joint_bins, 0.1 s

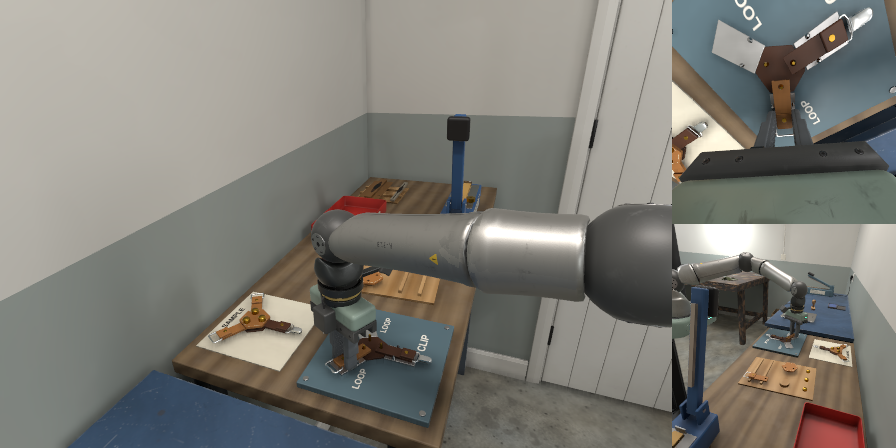R joints -50 73 -71 81 -110 -75 91, 634 134 32, -1 0 -100, -89 46 1, 21. Torso joints 542. Base. Camera 409 617 516, 39 -82 -41, -91 -41 -5

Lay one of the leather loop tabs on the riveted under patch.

128 128 128 128 128 128 128 0 128 128 128 128
